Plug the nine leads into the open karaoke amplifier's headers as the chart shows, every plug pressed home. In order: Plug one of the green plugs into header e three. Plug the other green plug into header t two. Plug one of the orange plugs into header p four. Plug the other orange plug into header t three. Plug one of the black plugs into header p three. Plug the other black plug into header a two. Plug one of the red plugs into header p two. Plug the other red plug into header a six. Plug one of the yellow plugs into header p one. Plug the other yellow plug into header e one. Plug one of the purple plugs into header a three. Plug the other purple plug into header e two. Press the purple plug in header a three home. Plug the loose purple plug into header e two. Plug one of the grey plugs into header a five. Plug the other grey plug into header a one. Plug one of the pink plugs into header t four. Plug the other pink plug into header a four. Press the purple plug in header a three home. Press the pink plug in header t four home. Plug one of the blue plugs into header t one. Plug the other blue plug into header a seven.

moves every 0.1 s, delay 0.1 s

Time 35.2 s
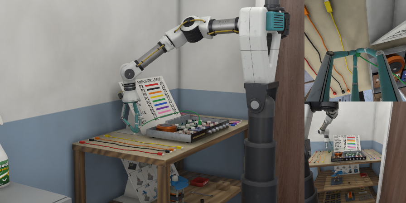C509 R482624788511599503597489524005t500496696i511504699m490506699e551501770

R501492498t500502500i478496492m520496493
R502481497500499500500t500501500i479496492e500484501
R510468495499496501500t500500501i480497492m519497493
R523460490498491501500i481497493e514446516
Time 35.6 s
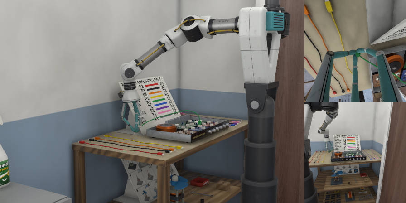C509 R482622788511599503596489524006t500496697i511505699m489506699e551499771

R539460488496485502500t500499500m518497493e526438527
R552463487494479502500t500499500i481498493m518497494e535439532
R562470490494473502500e544446537
R568476493493469502500m517497494e556462547
